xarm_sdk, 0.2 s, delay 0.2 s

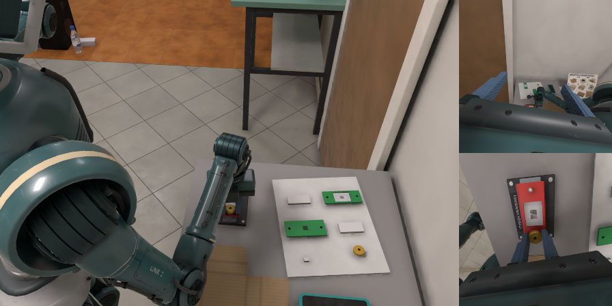R 408 -112 44, -1 0 -100, 80 -60 -1, 25. L 306 177 597, 57 -79 -23, -81 -58 -5, 110. Base. Camera 6 -604 864, 45 55 -70, 78 -63 0
right.set_servo_cartesian([408.1, -112.1, 43.9, -179.6, 0.0, 53.5])
right.set_gripper_position(194)
left.set_servo_cartesian([306.4, 176.5, 596.5, -167.7, -76.2, -66.5])
left.set_gripper_position(850)
base.move(0.0, 0.0, 0.0)

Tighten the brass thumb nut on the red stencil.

right.set_servo_cartesian([411.1, -113.3, 45.0, -180.1, -0.1, 53.9])
right.set_gripper_position(310)
left.set_servo_cartesian([307.0, 175.8, 596.6, -167.8, -76.1, -66.4])
